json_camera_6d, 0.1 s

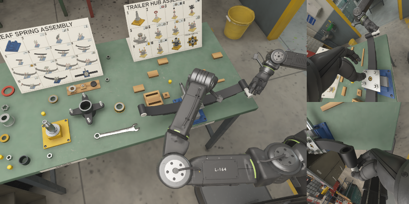R 440 -41 1008, -58 68 -45, -6 52 86, 14, tips 14 25 105, 20 51 106, 6 51 106, -8 35 51, -18 34 45. L 218 -44 895, -3 48 88, -61 69 -40, 36, tips 12 -15 104, 20 -64 105, 6 -63 105, -8 -34 56, -18 -33 50. Base. Camera 988, 3 -48 -88
{"right": {"position": [0.440, -0.041, 1.008], "rotation": [-0.815, -0.518, 0.259, -0.056, 0.515, 0.855], "gripper": 0.014, "thumb": [0.014, 0.025, 0.105], "index": [0.020, 0.051, 0.106], "middle": [0.006, 0.051, 0.106], "ring": [-0.008, 0.035, 0.051], "little": [-0.018, 0.034, 0.045]}, "left": {"position": [0.218, -0.044, 0.895], "rotation": [0.793, 0.546, -0.269, -0.608, 0.687, -0.398], "gripper": 0.036, "thumb": [0.012, -0.015, 0.104], "index": [0.020, -0.064, 0.105], "middle": [0.006, -0.063, 0.105], "ring": [-0.008, -0.034, 0.056], "little": [-0.018, -0.033, 0.050]}, "base": [0.000, 0.000, 0.000]}

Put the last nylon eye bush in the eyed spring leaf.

{"right": {"position": [0.439, -0.046, 1.010], "rotation": [-0.814, -0.519, 0.260, -0.055, 0.515, 0.855], "gripper": 0.000, "thumb": [0.014, 0.031, 0.103], "index": [0.020, 0.048, 0.105], "middle": [0.006, 0.048, 0.105], "ring": [-0.008, 0.034, 0.051], "little": [-0.018, 0.034, 0.045]}, "left": {"position": [0.218, -0.044, 0.895], "rotation": [0.793, 0.546, -0.270, -0.608, 0.687, -0.398], "gripper": 0.036, "thumb": [0.012, -0.015, 0.104], "index": [0.020, -0.064, 0.105], "middle": [0.006, -0.064, 0.105], "ring": [-0.008, -0.034, 0.056], "little": [-0.018, -0.033, 0.049]}, "base": [0.000, 0.000, 0.000]}
